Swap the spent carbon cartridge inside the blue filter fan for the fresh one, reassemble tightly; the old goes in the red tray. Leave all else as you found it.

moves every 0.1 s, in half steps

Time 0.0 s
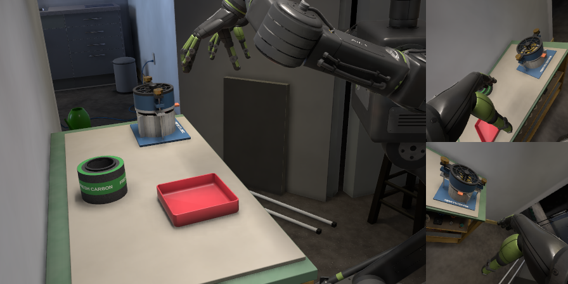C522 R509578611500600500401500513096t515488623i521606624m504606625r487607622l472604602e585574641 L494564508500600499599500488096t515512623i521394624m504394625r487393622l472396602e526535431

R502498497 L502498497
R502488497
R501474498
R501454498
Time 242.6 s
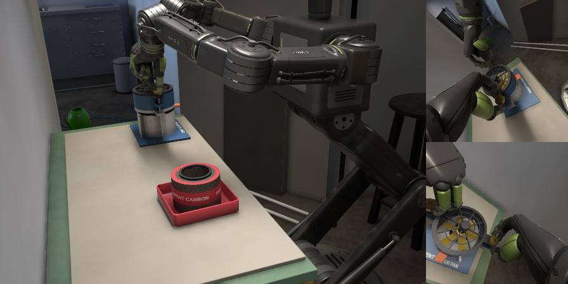C522 R443585583501600499401501483017t514530624i524565624m506561624r490541557l478541552e489547660 L456586544501600500526499403019t515471624i523436625m506437625r490459557l478459551e511557470

R503494495502606501500t503513496i499494499m500496498e457458419 L503498499501606503500t500487496i499506498m500505498
R501494494501586503500t501505499i499498500m500499500 L504498500499586502500t500495499i500503499m500502499
R500494496502554504500t500499500i500501500m500501500r501499500l500499501 L504498500499554502500t500501500i500499500m500499500r500501501
R502496497502514501500t501498500i500503500m500503500 L504498500499514502500t500503500i500497500m500497500
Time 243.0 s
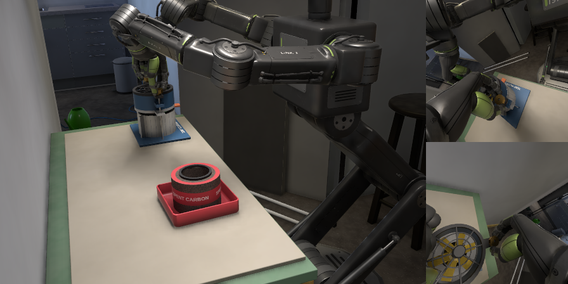C522 R443585582500600499409500542020t512528624i524565625m505562625r490541556l478541552e483541647 L456585544500600501466501406021t515472625i524436625m506437625r490458556l478458551e505558485

R502496497502478501500t502497500i501505500m500504500 L504498498498478499500t500504500i500495500m500495500
R501496498500440500500i500503500m500503500 L502498497498438499500i500497500
R501498498498408499500i500499500 L502498497498406499500i500498500m500497500r500500501l500501501e536496412
R503498499497396501500t500499500i500498500m500503500r500500502l501500501 L504498498500396500500i500499500r500501503l500501504
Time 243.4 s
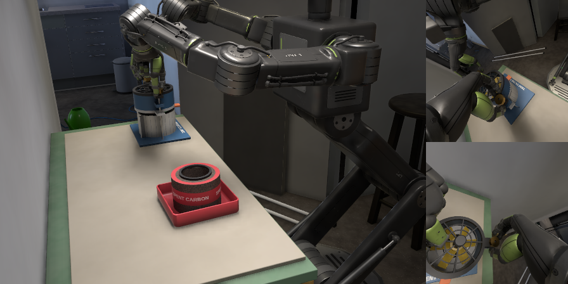C522 R443585582501600500400501504026t514526624i524568625m506566625r491541557l478541552e486545656 L456586544501600499506499400029t515476625i523432625m506432625r490459557l478459551e509559475

R503496499499398502500t500499500i500500501m500503500r500500504l500500503 L504496498500400500500m500499500r500501506l500501503e537460438
R502498501499402502500i500502500m501503500r499500507l500499503 L503498499500404500500r500500504l501501505
R500498500498404499500t501499500l500500503e522522529 L504498498502406501500m500499501r500501503e527436479
R501498498498406499500i500501500r499500504l500500503 L504498498502406501500r500500502l501501504
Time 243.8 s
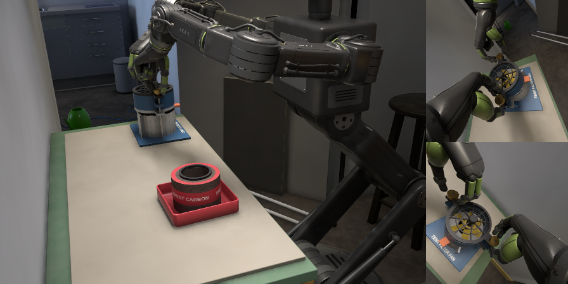C522 R443585582501600500423501436029t514525624i524569625m506569625r490540563l478540556e493551666 L456586544500600499570499429030t515476625i523431625m506431625r490460563l479460557e516548465

R502496497497406501500r500500502l500500502 L504496498501406498500r500500502l500500502
R501498498497406501500r500500502l500500502 L503496499501406498500e489464538
R501498498499402502500e465524465 L502498501501402498500r500500502l500500501
R501498498499398502500l501500501 L501498498501398498500
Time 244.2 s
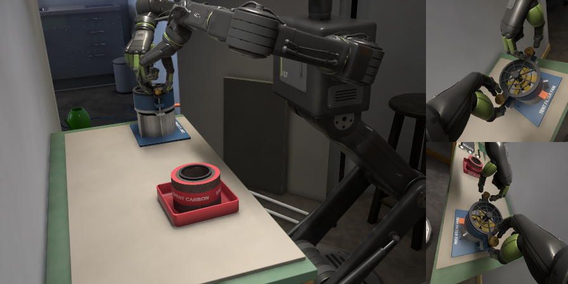C522 R443585582500600500482500402030t515524624i524569625m506569625r490540566l478540558e489555663 L456585543500600500600500491031t515476625i523431625m506430626r490460565l479461559e515538472

R502500497500392500500l501499501 L502498497500392500500
R502498497500388500500e447498417 L502498497500388500500e476472600
R502498497500388500500 L504498498499388497500
R502496497499388502500t500501500i500498500m500499500e454488401 L505498499499388497500t500497500i500501500m500503500
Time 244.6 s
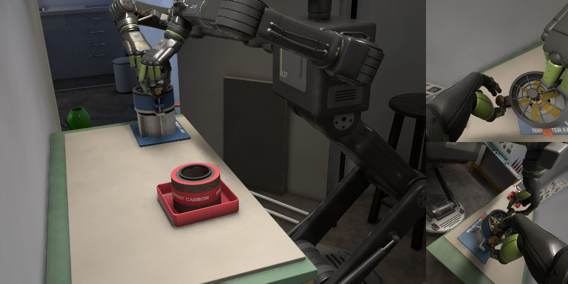C522 R442585582500600500559500419030t515524624i524569625m506569625r490540566l479539559e478557646 L456585543500600500575500566031t515476625i523431625m506430626r490460566l479461560e511533491

R502498497500408500500t500504500i500495500m500496500 L507500500498408499500t500494500i500504500m500506500
R502496497500440500500 L506498501498440499500m500506500
R504498498502470501500t500504500m500496500 L507498500500468500500t500499499i500504500m500505499
Rt500503501i499500500m500496501 Lt501498499i500499500m500501499
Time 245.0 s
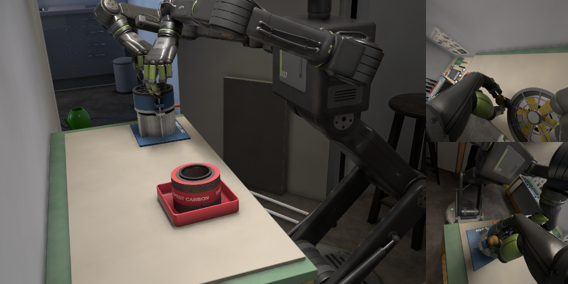C522 R443585581501600499590499456022t515528624i524566626m506565625r490540566l479539559e474555633 L456585543500600499535501594022t515473625i523435625m506437625r490460566l479461560e508535504

R503498499502498501500t500499500i499498499m500501500 Lt501493499i500501500m500502499r500499499l500500499
Rt500504499i499496499m500499499r500500499 Lt501487497i500504499m500504498r500500497l500500497
Rt501509497i499494499m500497498r500500497l500500497 L501498498t501485496i499506498m500505498l501500497
Lt502484495i499506498m500506498r500500497
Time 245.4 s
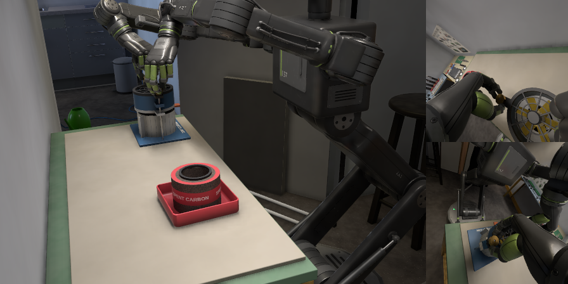C522 R443585582500600500590500457020t515529624i524566625m506564625r490540565l479539558e474555633 L457585543500600500534501594019t515471624i524436625m506438624r491460564l479461557e508535504

R501498498500512500500t501509498i499494499r500500497l501500497 L499498497500510500500t502484495i499506498m500506498r500500497l501499498
R503498499500528500500i499493498m500497499r500500497l501501498 L499498497500528500500l500500498
R504498500502556501500t501509498l501501498e519500555 L498496496502558501500r500500497l500500498e510486452
R503498499502588501500t501510497i499492498m499495499r500500497l500500498 L498496496502590501500l500500498
